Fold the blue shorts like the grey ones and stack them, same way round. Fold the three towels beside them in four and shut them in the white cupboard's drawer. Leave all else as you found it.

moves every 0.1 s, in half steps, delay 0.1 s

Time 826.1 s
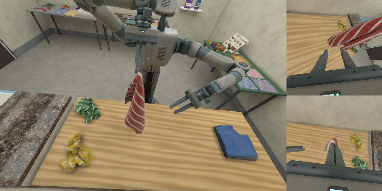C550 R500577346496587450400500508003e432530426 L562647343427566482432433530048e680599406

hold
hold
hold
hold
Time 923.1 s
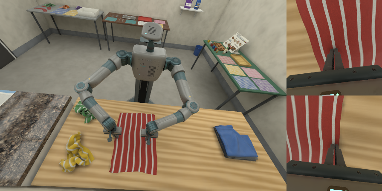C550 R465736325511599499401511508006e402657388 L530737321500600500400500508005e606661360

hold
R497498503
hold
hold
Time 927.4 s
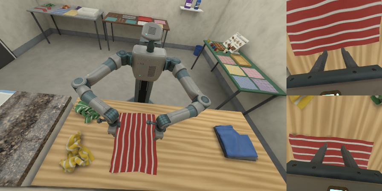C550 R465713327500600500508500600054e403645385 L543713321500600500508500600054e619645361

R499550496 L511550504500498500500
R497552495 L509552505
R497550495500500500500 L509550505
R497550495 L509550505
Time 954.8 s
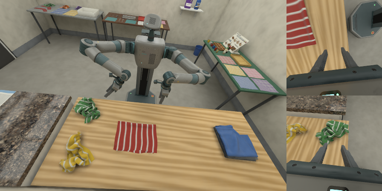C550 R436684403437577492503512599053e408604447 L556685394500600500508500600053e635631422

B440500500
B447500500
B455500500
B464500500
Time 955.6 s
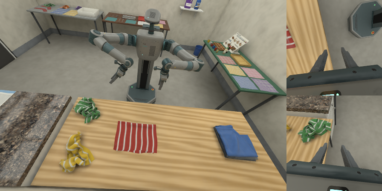C550 R439684441437577492503513599053e411605485 L559685432500600500508500600053e638632460

hold
hold
hold
hold
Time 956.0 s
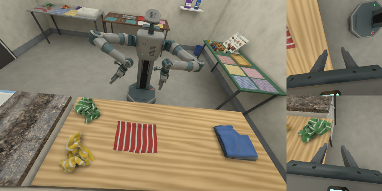C550 R439685440437577492503512599053e411605485 L559685431500600500508500600053e638632460

hold
hold
hold
B500498500
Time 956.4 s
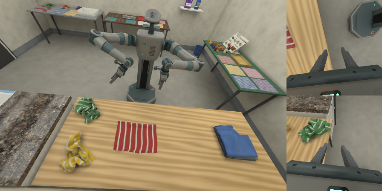C550 R439684441437577492503512599053e411604485 L559685432500600500508500600053e638631460

B500494500
B499487500
R497498503 B499480500
B499474500
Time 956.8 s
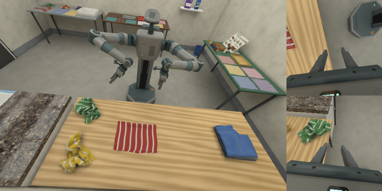C550 R438684441437577492503512599053e408604485 L557685432500600500508500600053e635631460

B498468500
B498462500
B498456500
B497451500
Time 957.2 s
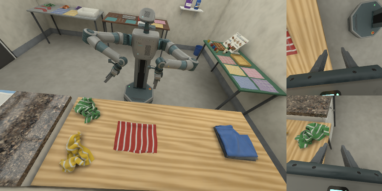C550 R424684443437577492503512599053e395604487 L544685434500600500508500600053e622631462

B496446500
B497442500
B497438500
B496435500
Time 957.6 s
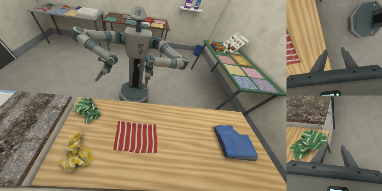C550 R402684446437577492503512599053e373604490 L522685437500600500508500600053e600631465

B496432500
B496429500
B496427500
B496426500
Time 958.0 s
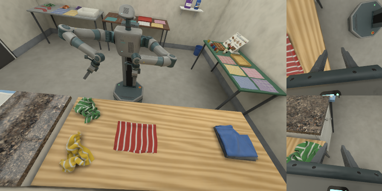C550 R373684450437577492503512599053e345604494 L493685441500600500508500600053e572631469

B496425500
B496425500
B496425500
B496426500
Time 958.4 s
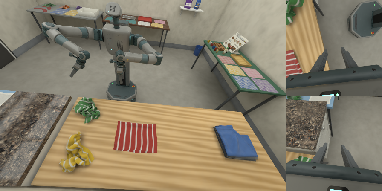C550 R342684454437577492503512599053e313604498 L461685445500600500508500600053e540631473

B496428500
B496431500
B496433500
B497436500
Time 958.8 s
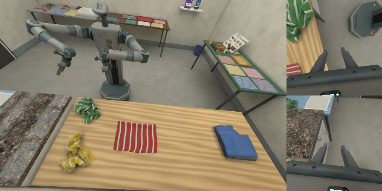C550 R311685458437577492503512599053e283604502 L430685449500600500508500600053e510631477

B497440500
B497445500
B497449500
B497454500
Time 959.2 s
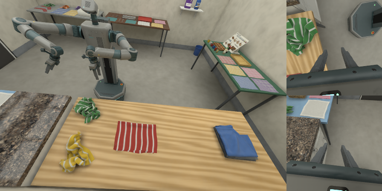C550 R288685461437578492503512599053e257604505 L407685452500600500508500600053e484631480

B498459500
B498465500
B499471500
B499478500
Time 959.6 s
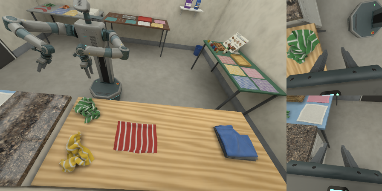C550 R269684463437578492503512599053e239604507 L389685454500600500508500600053e466631482

B499484500
B499491500
hold
L503498503
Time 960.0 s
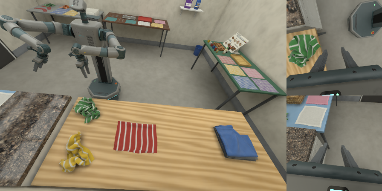C550 R260685464437578492503512599053e232604508 L380685455500600500508500600053e459631483

hold
hold
hold
hold
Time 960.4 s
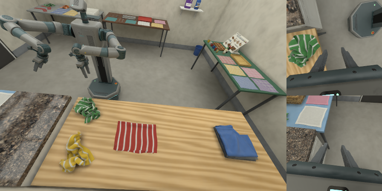C550 R261684464437577492503512599053e232604508 L380685455500600500508500600053e459631483

R501504503 L501504503
R501516503e503520497 L501516503e498520499
R501534503e503538497 L501536503e498538499
R499552502e501556496 L501554503e496556499
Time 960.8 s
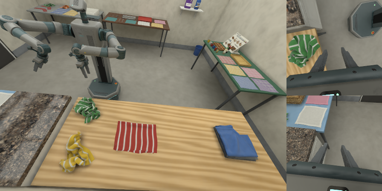C550 R261685464437577492503512599053e232605508 L380686455500600500508500600053e459632483

R499560502e502562494 L500562500e498562499
R499560502e502560494 L499560502e498560499
R501552503e503556497 L499552502e498554499
R501554503e503558497 L501554503e498558499
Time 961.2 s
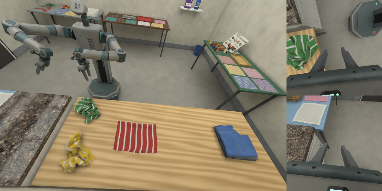C550 R260694464437577492503512599053e232614508 L380695455500600500508500600053e459641483

R501554503e503558497 L501554503e498558499
R501552503e503558497 L501552503e496558499
R500552500e503558499 L499552502e496556499
R499546502e502554501 L499546502e496554499
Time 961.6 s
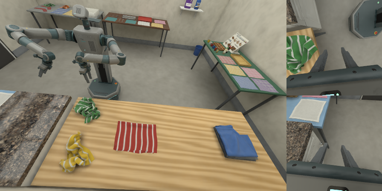C550 R261703464437577492503512599053e232622508 L380704455500600500508500600053e459649483

R499532502e502542501 L499532502e496544499
hold
R501504503
hold
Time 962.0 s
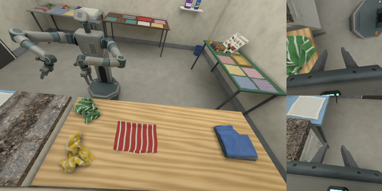C550 R260709464437577492503512599053e232629508 L380710455500600500508500600053e459656483

L501500503
hold
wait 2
R503500499495504496500
R506502496492510491500
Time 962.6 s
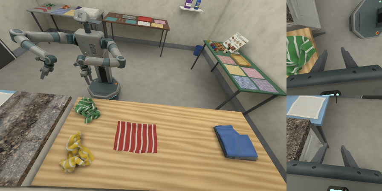C550 R261709464437577492503512599053e232629508 L380710455500600500508500600053e459657483

R511506491484516484500
R514508488480522479500
R518510485476526475500
R518510483475528473500
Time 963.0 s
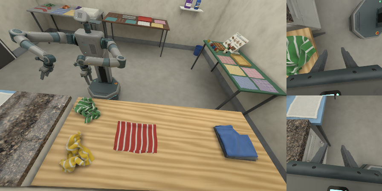C550 R262710463442581491511518598053e230630509 L380710455500600500508500600053e459657483

R518510483475528473500
R518510483475528473500
R520512483473528472500
R520512483473528474503
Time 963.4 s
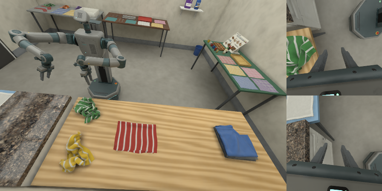C550 R265712460452587488529528591053e226633512 L380710455500600500508500600053e459657483

R520510483473528474500
R518510483475528473500
R519510481475528473500
R519512481475528473500
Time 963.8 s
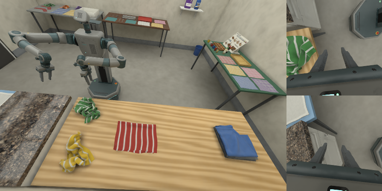C550 R268714457463591482547536581056e222636514 L380710455500600500508500600053e459657483

R520512483473528472500
R520510483473528472500
R520510483473528472500
R518510483473528472500
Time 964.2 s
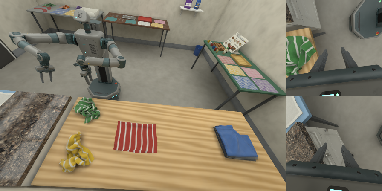C550 R271716454473593474564538567056e218640517 L380710455500600500508500600053e459657483

R519510481473528472500e480522517
R520510483475528473500
R520510483475528475500
R518510483475528475503
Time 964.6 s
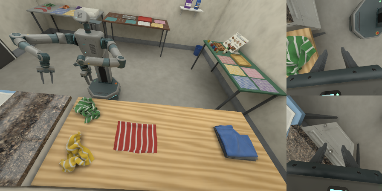C550 R273718451481592465577536553056e215643520 L380710455500600500508500600053e459657483

R520510483473528474500
R518512483473528472500
R518510483473528472500
R520510483473528472500
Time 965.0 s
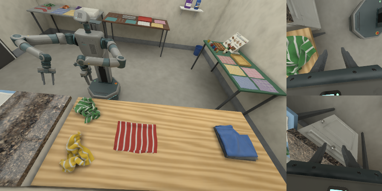C550 R276720448488588454590530533059e212648522 L380710455500600500508500600053e459657483

R520510483475528473500
R520510483475528473500
R519510481475528473500
R518510483473526474500
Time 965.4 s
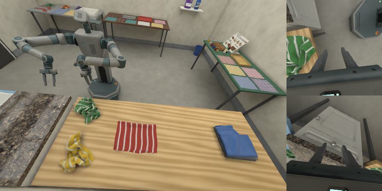C550 R279722445492582443597519514059e210654523 L380710455500600500508500600053e459657483

R518510483475524475500
R517508487478522478500e501534496
R514506490483518482500
R511504493487514487500
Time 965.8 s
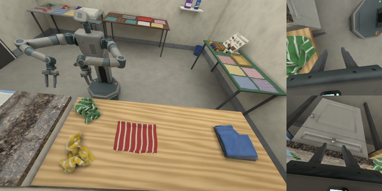C550 R282724442494575435600508500059e210661523 L380710455500600500508500600053e459657483

R508502496492510493500
hold
hold
R502498501498500499500
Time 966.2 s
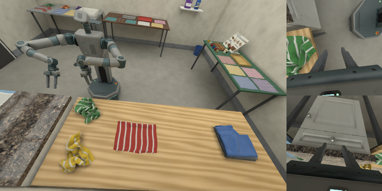C550 R283725441494571430600500492059e210663522 L380710455500600500508500600053e459657483

hold
hold
R496508492
R494520481
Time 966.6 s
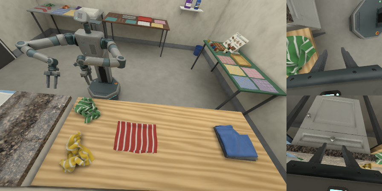C550 R283725441494571429600500492059e210663522 L380710455500600500508500600053e459657483

R490536465
R488550454
R488558446e516530482
R489562442e522532478
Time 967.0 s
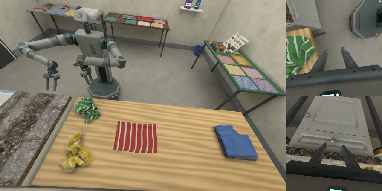C550 R282731435494571430600500492059e211666521 L380710455500600500508500600053e459657483

R492562441e525530475
R492562441500500500494e528532473
R495558444e528528473
R495552450498500499496
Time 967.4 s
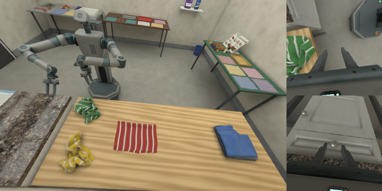C550 R280740427494571430600500492054e214671518 L380710455500600500508500600053e459657483

R497540459
R497530470
R499516483
hold
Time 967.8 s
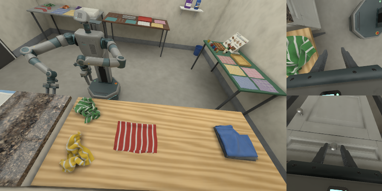C550 R279748419495571429600500492050e218675515 L380710455500600500508500600053e459657483

R501500498
R502498501
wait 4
R501496503
hold
R502496501
R502496501
hold
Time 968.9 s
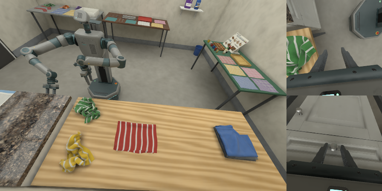C550 R280749418495570429600500492050e218675515 L380710455500600500508500600053e459657483

hold
R501498503500500500485
hold
hold
hold
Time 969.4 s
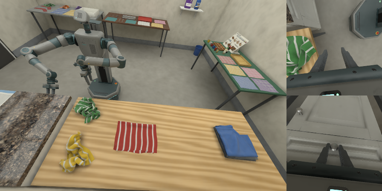C550 R279749418494570429600500492035e218675515 L380710455500600500508500600053e459657483

R506498502500500500485
hold
R506498502500500500490
R506498502500500500490
R506498502500500500490
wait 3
R506498508
R505498516
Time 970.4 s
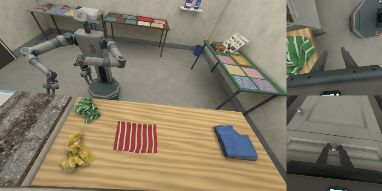C550 R279749418494570429600500492034e218675515 L380710455500600500508500600053e459657483

R507496532
R508496547
R507496561
R508496572
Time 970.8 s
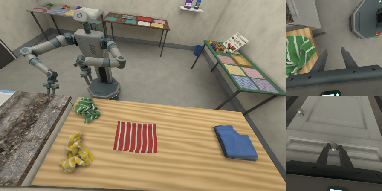C550 R279749420494570429600500492034e217676516 L380710455500600500508500600053e459657483

R508496572
R508496566
R507496561
R507496561
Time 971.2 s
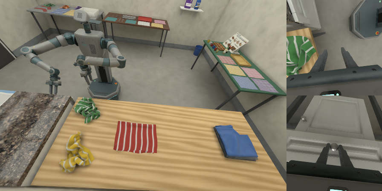C550 R280749430494570429600500492034e214677520 L380710456500600500508500600053e459657483

R509496564
R508496566
R509496564
R509498564
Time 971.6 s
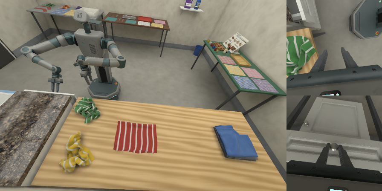C550 R280749439494570429600500492034e211679524 L380710455500600500508500600053e459657483

R509498564
R509498564
R508498566
R509498564
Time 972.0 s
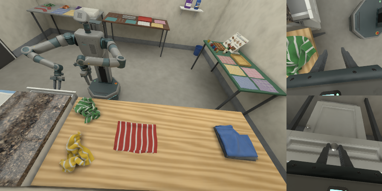C550 R281749450494570429600500491034e208680527 L380710455500600500508500600053e459657483

R507498561
R509498557
R507498549
R508498540
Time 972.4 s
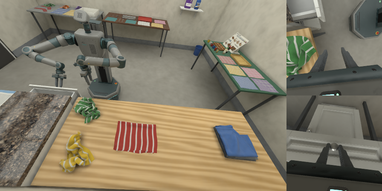C550 R281748459494570429600500491034e206682531 L380710455500600500508500600053e459657483

R507498530
hold
hold
hold
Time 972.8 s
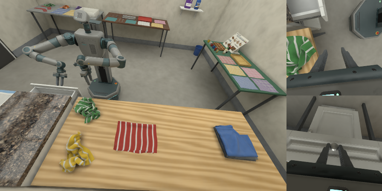C550 R281748462494570429600500492034e206683532 L380710455500600500508500600053e459657483

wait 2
B499500500
B498500500
B496500500
B495500500
B494500500
